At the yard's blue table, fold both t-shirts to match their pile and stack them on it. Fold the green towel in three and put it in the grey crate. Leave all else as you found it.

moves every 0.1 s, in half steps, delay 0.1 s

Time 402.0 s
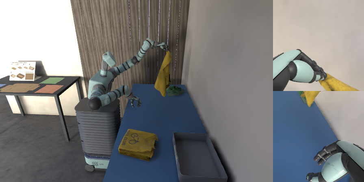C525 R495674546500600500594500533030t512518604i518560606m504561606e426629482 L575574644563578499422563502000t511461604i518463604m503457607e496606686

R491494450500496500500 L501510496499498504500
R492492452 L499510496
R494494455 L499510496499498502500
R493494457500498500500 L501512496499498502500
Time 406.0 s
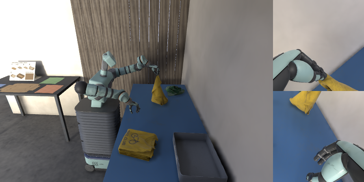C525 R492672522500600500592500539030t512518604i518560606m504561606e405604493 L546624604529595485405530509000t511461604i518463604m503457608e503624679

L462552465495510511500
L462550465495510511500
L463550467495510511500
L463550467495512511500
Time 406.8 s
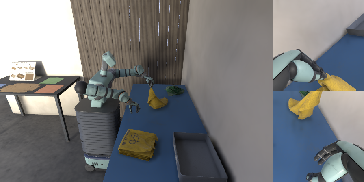C525 R492672522500600500592500539030t512518604i518560606m504561606e405604493 L530648588511597476404516522000t511460604i518463604m503457608e505636674

L466546472498512508500e501544482
L468544473498512506500
L470544473496512505500
L470542473496512507500
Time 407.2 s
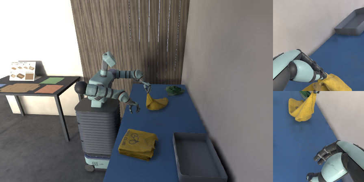C525 R492672522500600500592500539030t512518604i518560606m504561606e405604493 L524658582505597475405512530000t511459604i518463603m503456608e505644670

L474532481498510506500
L482520489499508504500
L491508495
hold
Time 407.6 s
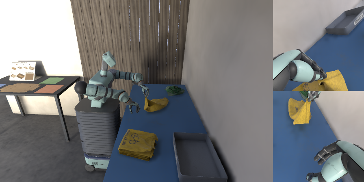C525 R492672522500600500592500539030t512518604i518560606m504561606e405604493 L518666577498596473407509537000t511459604i517463603m503456608e504650668

hold
hold
hold
hold
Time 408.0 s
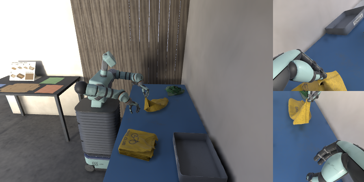C525 R492672522500600500592500539030t512518604i518560606m504561606e405604493 L518666577498596473408509537000t511459604i517463603m503456608e504651668

hold
hold
hold
hold
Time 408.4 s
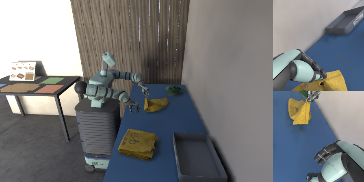C525 R492672522500600500592500539030t512518604i518560606m504561606e405604493 L518666577498596473408509537000t511459604i517464603m503456608e504651668

hold
L498506485502504501500
L499516466504510501500
R498496501 L497526451504514501500t507467479
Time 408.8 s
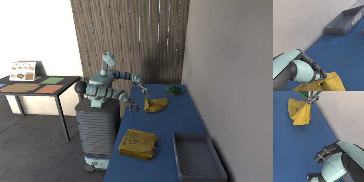C525 R492672522500600500592500539030t512518604i518560606m504561606e405604493 L518667575498596474408508538000t511459604i517464603m503456608e504651667

L495532443505516504500
L494534445505518504500
L493534448506520502500
L493536457506520502500
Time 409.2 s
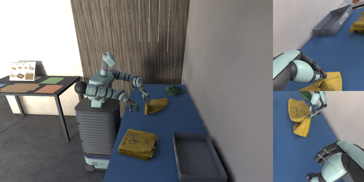C525 R492672522500600500592500539030t512518604i518560606m504561606e405604493 L517674563492597479413504549000t511459604i517464603m502456608e502654656

L492534462504520501500
L490534468499518496500
L487534472494518490500
L484534477493518488500i497519488
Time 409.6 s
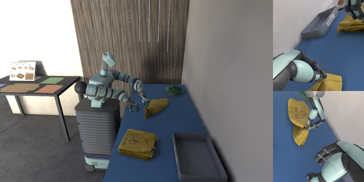C525 R492672522500600500592500539030t512518604i518560606m504561606e405604493 L516684553490598483423503563000t511459604i517464603m502456608e499658649

L481534485492518485500
L481532495490514485500
L483530502489512487500t507467479
L481532507489508487500
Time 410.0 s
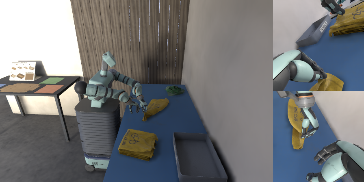C525 R492672522500600500592500539030t512518604i518560606m504561606e405604493 L513691550497598478431514571000t511458604i518464603m502456608e497665650

L476530512487506486500
L472530517485506486500
L471530521487506486500
L468530526487504486500
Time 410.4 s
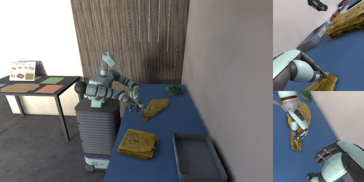C525 R492672522500600500592500539030t512518604i518560606m504561606e405604493 L508700552507594468438530572000t511458603i518464603m502456608e495675656

L469526531487504486500
L474520528491504489500
L482514522493504494500
L491506512497502497500
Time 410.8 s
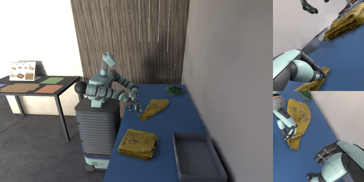C525 R492672522500600500592500539030t512518604i518560606m504561606e405604493 L502705558515590460443541571000t511458603i518464603m502456608e491685665

hold
hold
hold
hold
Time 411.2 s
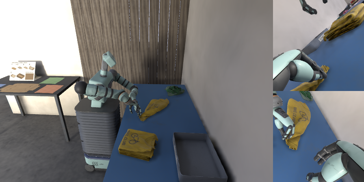C525 R492672522500600500592500539030t512518604i518560606m504561606e405604493 L502706559515590459444542571000t511458603i518464603m502456608e490687667

hold
hold
hold
hold
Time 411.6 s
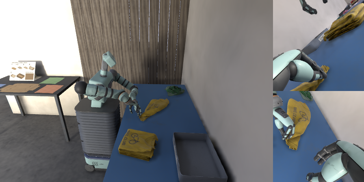C525 R492672522500600500592500539030t512518604i518560606m504561606e405604493 L502706559515590459444542571000t511458603i518464603m502456608e490687667

hold
hold
Lt507471483i497517490m502517490
Lt504489494i499501499m501503496
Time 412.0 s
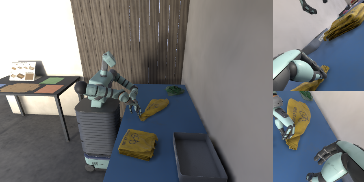C525 R492672522500600500592500539030t512518604i518560606m504561606e405604493 L502706559515590459444542571000t511458603i517464603m502456608e490687667

Lt502515501i501484502m501488498
Lt502522502i500475502m501482499
Lt503526502i501480502m501485498
Lt503524501i500483501m501489498
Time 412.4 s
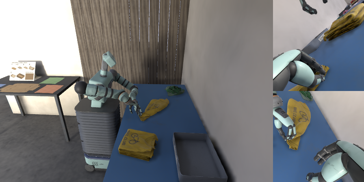C525 R492672522500600500592500539030t512518604i518560606m504561606e405604493 L502706559515590459444542571010t511469604i518449605m503443607e490687667

Lt501511500m500496499
Lt500504500m500499500
Lm500501500
Li500499500
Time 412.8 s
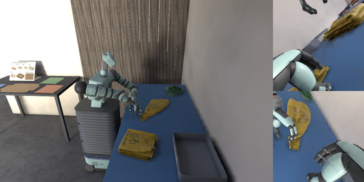C525 R492672522500600500592500539030t512518604i518560606m504561606e405604493 L502706559515590459444542571034t513484605i518439605m503437605e490687667

hold
hold
hold
hold
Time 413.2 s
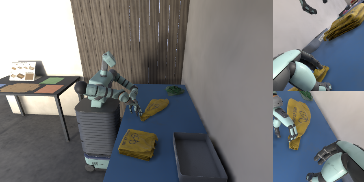C525 R492672522500600500592500539030t512518604i518560606m504561606e405604493 L502706559515590459444542571033t513484605i518438605m504438605e490687667

hold
hold
hold
hold
